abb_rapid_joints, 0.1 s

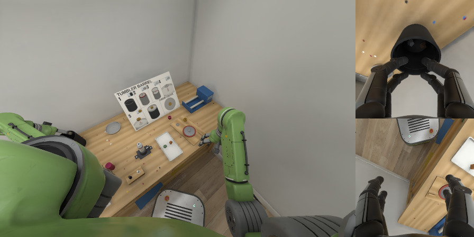R joints -14 -41 90 69 108 162 42, 400 -117 169, 0 0 -100, 18 98 0, 126, tips 18 -74 147, 18 74 147, -18 74 147, -18 -74 147. L joints 76 40 21 41 57 -119 -122, 296 765 127, 31 1 -95, -3 100 0, 27, tips 18 21 146, 18 -22 147, -18 -21 147, -18 21 146. Torso joints 733. Base. Camera 104 20 771, 58 13 -80, 22 -98 0
T_ROB_R: MoveAbsJ [-13.9,-41.0,90.2,68.6,107.6,162.0,41.8], vmax, fine, tool0;
T_ROB_R: g_MoveTo 126.1;
T_ROB_R: Set_thumb [18.4,-73.8,146.7];
T_ROB_R: Set_index [18.4,73.7,146.7];
T_ROB_R: Set_middle [-18.4,73.7,146.7];
T_ROB_R: Set_ring [-18.4,-73.6,146.7];
T_ROB_L: MoveAbsJ [76.2,40.2,20.7,41.0,57.5,-118.7,-121.8], vmax, fine, tool0;
T_ROB_L: g_MoveTo 26.9;
T_ROB_L: Set_thumb [18.1,21.1,146.3];
T_ROB_L: Set_index [18.4,-21.8,146.8];
T_ROB_L: Set_middle [-18.4,-21.3,146.7];
T_ROB_L: Set_ring [-18.4,21.3,146.5];
Set_torso [733.2];
Set_base [0.0,0.0,0.0];

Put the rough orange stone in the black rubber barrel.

T_ROB_R: MoveAbsJ [-13.7,-40.9,90.0,68.7,107.7,161.9,41.7], vmax, fine, tool0;
T_ROB_L: MoveAbsJ [73.9,31.7,26.7,50.8,64.4,-129.7,-112.6], vmax, fine, tool0;
T_ROB_L: g_MoveTo 26.2;
T_ROB_L: Set_thumb [18.1,20.7,146.3];
T_ROB_L: Set_index [18.4,-21.4,146.9];
T_ROB_L: Set_middle [-18.4,-20.8,146.8];
T_ROB_L: Set_ring [-18.4,21.6,146.5];
Set_base [0.0,-0.2,0.0];
